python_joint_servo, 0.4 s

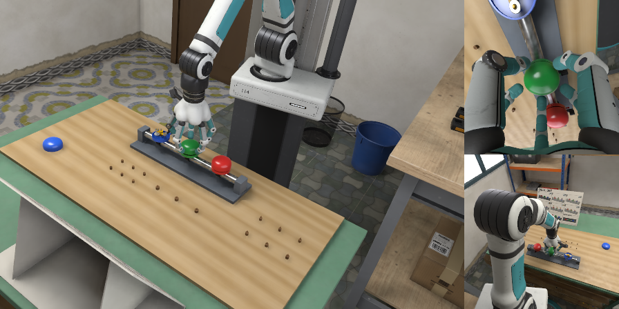R joints 17 14 127 0 40 -112, 453 -119 102, 0 0 -100, -9 100 0, 62, tips 0 -39 146, 37 -12 147, 23 32 146, -23 32 147, -38 -12 147. Torso joints 602. Base. Camera 1396 268 812, -78 -21 -58, -34 93 12
arm.servo_j([0.295, 0.246, 2.208, 0.000, 0.690, -1.956])
arm.gripper.move(0.062)
arm.move_thumb(0.000, -0.039, 0.146)
arm.move_index(0.037, -0.012, 0.147)
arm.move_middle(0.023, 0.032, 0.146)
arm.move_ring(-0.023, 0.032, 0.147)
arm.move_little(-0.038, -0.012, 0.147)
torso.move(0.602)
base.move(0.000, 0.000, 0.000)

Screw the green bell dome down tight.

arm.servo_j([0.297, 0.248, 2.207, 0.007, 0.690, -2.759])
arm.move_thumb(0.000, -0.038, 0.146)
arm.move_index(0.037, -0.012, 0.146)
arm.move_ring(-0.022, 0.032, 0.147)
arm.move_little(-0.037, -0.012, 0.147)
